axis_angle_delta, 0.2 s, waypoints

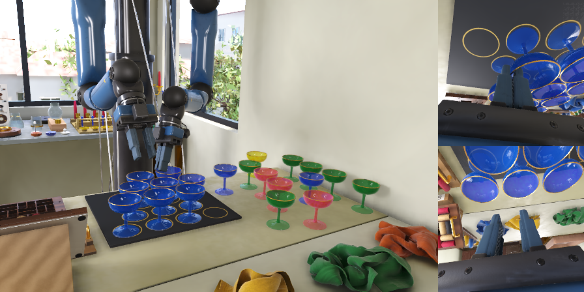R 511 -216 842, 55 0 -84, 0 100 0, 28. L 367 -101 751, 27 -33 -90, 95 25 19, 6. Base. Camera 1281 -541 1070, -79 56 -24, 57 82 4

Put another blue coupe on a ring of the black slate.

right position: 0.0 0.0 0.0
left position: 0.0 0.0 -0.6; rotation: 0.73 0.63 -0.27 0.1; gripper: 2.8
base: 0.0 0.0 0.0
